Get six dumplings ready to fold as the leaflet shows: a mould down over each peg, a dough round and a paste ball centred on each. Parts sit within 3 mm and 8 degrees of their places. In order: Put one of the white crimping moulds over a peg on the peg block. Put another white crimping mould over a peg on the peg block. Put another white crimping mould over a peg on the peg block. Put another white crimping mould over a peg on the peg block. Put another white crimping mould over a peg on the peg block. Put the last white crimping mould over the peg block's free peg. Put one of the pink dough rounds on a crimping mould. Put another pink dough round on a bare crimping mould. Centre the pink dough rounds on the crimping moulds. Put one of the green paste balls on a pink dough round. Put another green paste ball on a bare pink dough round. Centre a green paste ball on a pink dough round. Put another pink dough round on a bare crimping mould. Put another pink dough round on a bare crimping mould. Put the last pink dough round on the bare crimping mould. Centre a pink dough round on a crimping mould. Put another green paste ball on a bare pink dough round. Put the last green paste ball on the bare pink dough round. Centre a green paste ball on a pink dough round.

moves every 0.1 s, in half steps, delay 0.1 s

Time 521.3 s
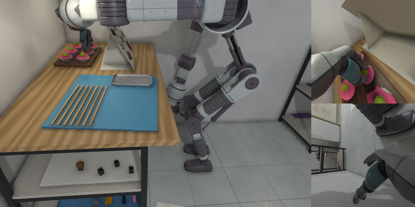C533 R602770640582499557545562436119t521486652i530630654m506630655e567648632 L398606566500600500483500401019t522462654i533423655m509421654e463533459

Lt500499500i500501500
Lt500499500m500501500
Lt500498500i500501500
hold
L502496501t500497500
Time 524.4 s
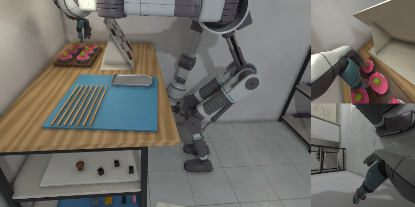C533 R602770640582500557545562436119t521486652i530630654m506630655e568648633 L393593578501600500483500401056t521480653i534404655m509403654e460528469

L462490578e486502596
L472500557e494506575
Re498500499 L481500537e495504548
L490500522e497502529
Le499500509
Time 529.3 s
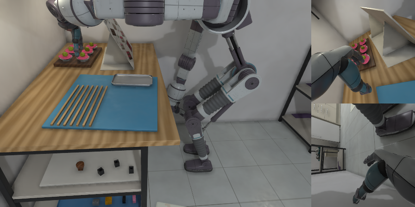C533 R602770640582499557545562436119t521486652i530630654m506630655e567648632 L405591509500600500523500403090t521497653i534387655m509387654e494522413

done
